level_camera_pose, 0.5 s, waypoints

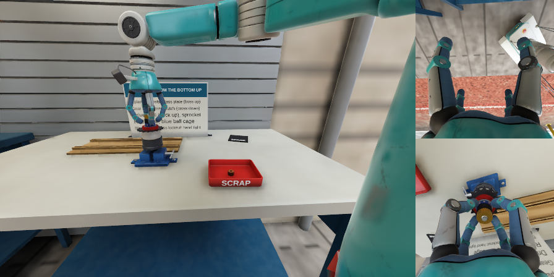R -174 75 409, -1 100 -1, -55 0 84, 35, tips 0 -24 123, 24 0 123, 0 24 123, -24 0 123. L -456 86 4, 0 100 0, 70 0 72, 126, tips 0 73 123, 73 0 123, 0 -73 123, -73 0 123. Base. Head -46 18. Camera 216, 0 32 95, 100 0 0
R457519352499600499445500584035t500500500i500500500m500500500r500500500 L386521251500600500570500572126t500500500i500500500m500500500r500500500 B500500500 E500500

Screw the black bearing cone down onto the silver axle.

R456519352500600499401500487035
